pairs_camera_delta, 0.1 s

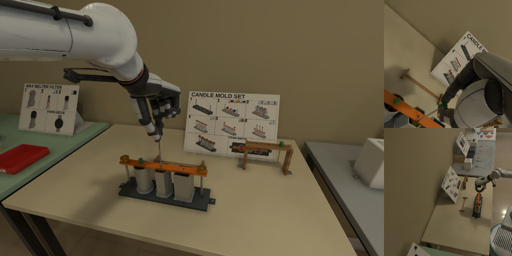R -100 13 530, 13 86 49, 22 -50 84, 1, tips 20 48 176, 24 77 178, 9 65 88, -15 61 79, -31 59 72. Base. Camera 495, -2 -90 -44

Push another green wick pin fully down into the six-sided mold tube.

position x=+0 y=+0 z=+0 rotation rx=+0.1 ry=+0.0 rz=+0.0 grip=-1 thumb thumb_x=-1 thumb_y=+8 thumb_z=-2 index index_x=+1 index_y=-10 index_z=-4 middle middle_x=+0 middle_y=+0 middle_z=+0 ring ring_x=+0 ring_y=-1 ring_z=+0 little little_x=+1 little_y=+0 little_z=+0 | base forward=+0 left=+0 turn_left=+0.0
